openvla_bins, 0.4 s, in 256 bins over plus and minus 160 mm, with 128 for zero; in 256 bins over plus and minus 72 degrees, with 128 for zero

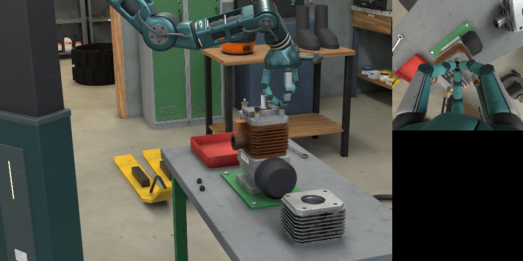R 230 -78 1586, 2 96 29, -76 21 -62, 9, tips 0 -13 150, 10 6 151, -11 7 151. Base. Camera 664, -3 -95 -30

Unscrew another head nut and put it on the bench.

128 128 128 127 87 114 19 128 122 130 138 134 134 118 133 133 128 128 128
